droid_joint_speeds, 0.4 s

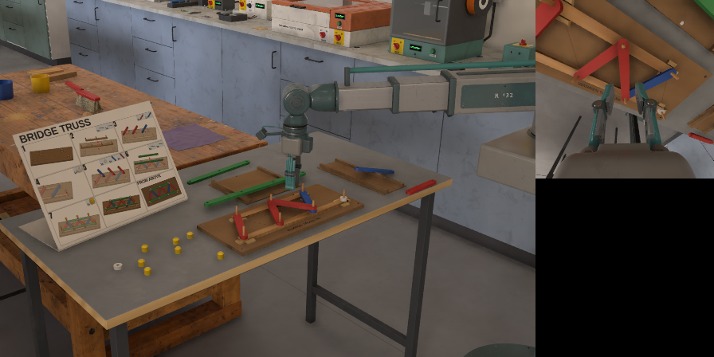R joints -51 87 119 120 0 -87 20, 496 541 101, 1 1 -100, 50 -86 0, 34. Torso joints 671. Base. Camera -704 1674 790, 70 -61 -38, -65 -76 1

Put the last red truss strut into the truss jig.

[0.01, 0.00, -0.002, -0.002, 0.00, 0.00, -0.01, 0.65, 0.000, 0.000, -0.010, 0.000]
